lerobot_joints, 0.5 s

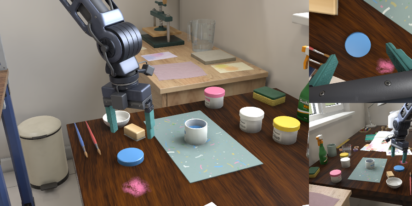R joints -96 46 -37 102 42 42 82, 399 608 83, 1 6 -100, 71 70 5, 96. Camera 1132 435 486, -87 28 -40, 32 95 -3
{"j1.pos": -96.0, "j2.pos": 46.3, "j3.pos": -36.9, "j4.pos": 102.4, "j5.pos": 41.6, "j6.pos": 41.7, "j7.pos": 81.9, "grip.pos": 87}

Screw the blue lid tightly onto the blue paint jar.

{"j1.pos": -95.3, "j2.pos": 48.8, "j3.pos": -36.4, "j4.pos": 101.7, "j5.pos": 40.6, "j6.pos": 43.2, "j7.pos": 78.7, "grip.pos": 87}
